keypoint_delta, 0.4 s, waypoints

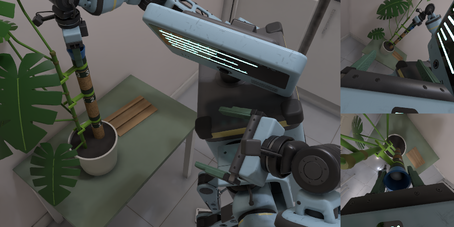R -279 642 760, -1 100 -1, -32 1 95, 55. L 96 502 352, -67 47 58, 41 -41 81, 110. Base. Camera 1226, 1 77 64, 100 -2 0

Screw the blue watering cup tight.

R498500501480500501526500498 L500500500 B500500500
